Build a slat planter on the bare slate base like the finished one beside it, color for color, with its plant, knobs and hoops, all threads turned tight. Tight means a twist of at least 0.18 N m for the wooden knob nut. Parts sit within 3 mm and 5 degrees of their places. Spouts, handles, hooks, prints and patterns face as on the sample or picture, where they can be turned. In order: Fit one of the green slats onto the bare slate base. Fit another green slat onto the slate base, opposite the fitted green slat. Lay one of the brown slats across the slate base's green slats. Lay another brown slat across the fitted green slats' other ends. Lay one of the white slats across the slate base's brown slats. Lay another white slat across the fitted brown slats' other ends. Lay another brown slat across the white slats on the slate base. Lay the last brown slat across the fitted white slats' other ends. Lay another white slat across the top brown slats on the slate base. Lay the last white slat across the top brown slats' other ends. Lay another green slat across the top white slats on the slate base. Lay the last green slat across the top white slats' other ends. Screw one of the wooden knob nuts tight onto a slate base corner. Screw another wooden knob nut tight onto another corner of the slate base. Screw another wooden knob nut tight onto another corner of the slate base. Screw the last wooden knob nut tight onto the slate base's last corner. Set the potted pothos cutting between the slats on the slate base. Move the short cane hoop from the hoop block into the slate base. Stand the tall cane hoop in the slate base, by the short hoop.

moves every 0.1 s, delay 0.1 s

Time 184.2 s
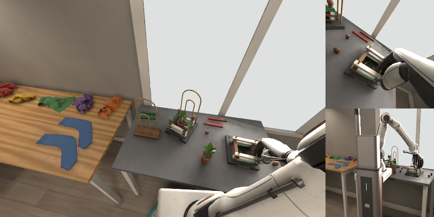C545 R626669331501600502528498596016t521548677i530585679m505586678r482579673l461582655e554531268

R499500500t500496500i500505500m500505500r500507500l500506500
Rm500503500r500510500l500509500
hold
hold
Ri500500499
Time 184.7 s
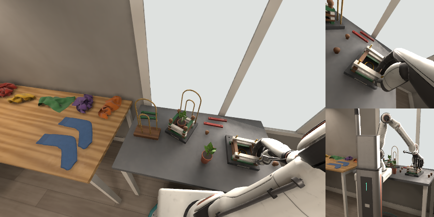C545 R625669331501600502528498596025t521544677i530590679m505590678r482590673l461593655e554531268

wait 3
R500498500
R499493500
R498486501
R492475504500499501500
R486466508
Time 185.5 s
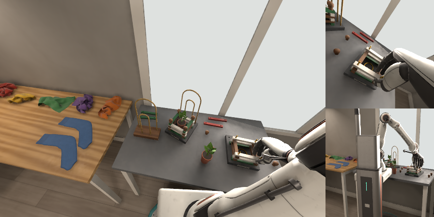C545 R625666331501600502528498596025t521544677i530590678m505590678r482590673l461593655e552531267

R476464514499499501500
R467467519
R462471522499499501500
R460475522500499502500
R459478524500498502500
